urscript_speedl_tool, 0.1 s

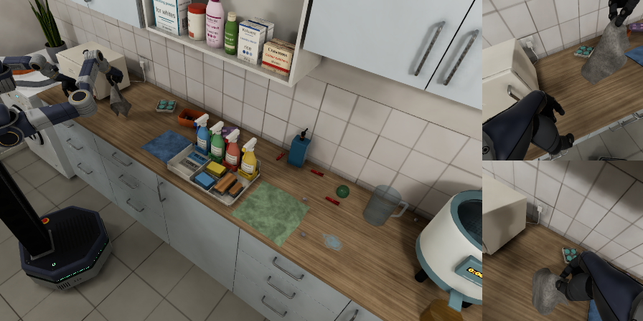R -649 919 1499, -21 98 6, 58 8 81, 0, tips 17 45 123, 15 62 124, 7 45 63, -10 43 56, -22 41 51. L -898 1020 1516, 19 93 -33, -56 -17 -81, 25, tips 15 -19 124, 15 -75 126, 6 -44 74, -10 -40 66, -21 -39 60. Base. Camera 1197, 5 70 72, 100 -7 0

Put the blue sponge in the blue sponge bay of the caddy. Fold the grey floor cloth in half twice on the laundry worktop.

speedl(in_tool([0.000, 0.000, 0.000, 0.00, 0.00, 0.00]), a=5) # right
rq_move(255) # right
set_thumb([0.000, 0.000, 0.000]) # right
set_index([0.000, 0.000, 0.000]) # right
set_middle([0.000, 0.000, 0.000]) # right
set_ring([0.000, 0.000, 0.000]) # right
set_little([0.000, 0.000, 0.000]) # right
speedl(in_tool([0.000, 0.000, 0.000, 0.00, 0.00, 0.00]), a=5) # left
rq_move(190) # left
set_thumb([0.000, 0.000, 0.000]) # left
set_index([0.000, 0.000, 0.000]) # left
set_middle([0.000, 0.000, 0.000]) # left
set_ring([0.000, 0.000, 0.000]) # left
set_little([0.000, 0.000, 0.000]) # left
set_base([0.000, 0.000, 0.00])
